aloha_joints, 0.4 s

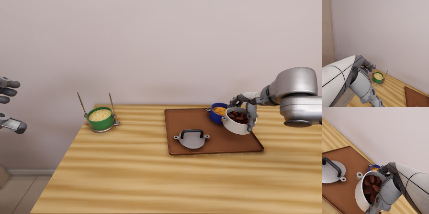R joints 91 94 -102 135 55 -49 71, 567 -341 124, 0 0 -100, 100 9 0, 104, tips 10 -4 134, 26 118 131, 7 119 132, -11 115 131. L joints -16 108 76 142 -84 78 -56, 358 225 372, 49 -56 -67, -78 -63 -5, 104, tips 9 10 133, 25 -112 135, 7 -113 135, -11 -113 131. Torso joints 580. Camera 140 -6 514, 80 -5 -60, -6 -100 0
[-0.285, 1.877, 1.320, 2.484, -1.470, 1.370, -0.978, 1.00, 0.009, 0.010, 0.133, 0.025, -0.112, 0.135, 0.007, -0.113, 0.135, -0.011, -0.113, 0.131, 1.594, 1.648, -1.774, 2.348, 0.957, -0.851, 1.235, 1.00, 0.010, -0.004, 0.134, 0.026, 0.118, 0.131, 0.007, 0.119, 0.132, -0.011, 0.115, 0.131, 0.580]

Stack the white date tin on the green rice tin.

[-0.285, 1.875, 1.320, 2.484, -1.470, 1.370, -0.979, 1.00, 0.009, 0.010, 0.133, 0.025, -0.112, 0.135, 0.007, -0.113, 0.135, -0.011, -0.113, 0.131, 1.655, 1.611, -1.734, 2.356, 1.036, -0.933, 1.245, 0.88, 0.007, 0.038, 0.133, 0.024, 0.094, 0.136, 0.006, 0.102, 0.134, -0.010, 0.107, 0.132, 0.580]
